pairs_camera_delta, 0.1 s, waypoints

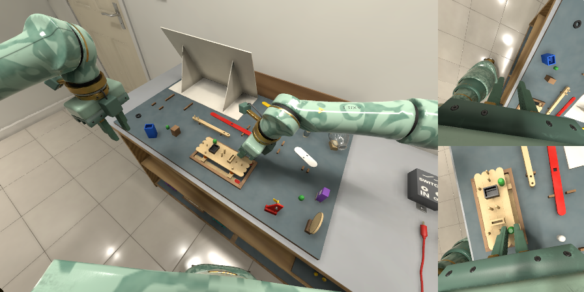R 77 19 538, -31 41 86, 58 -64 51, 14. L -266 -40 448, -1 61 79, 43 -71 56, 30. Base. Camera 513, 0 -62 -78

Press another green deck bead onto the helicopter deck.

R: position x=-1 y=+3 z=+5 rotation rx=+0.0 ry=+0.0 rz=+0.5 grip=-14 | L: position x=+0 y=+0 z=+1 | base forward=+0 left=+0 turn_left=+0.0
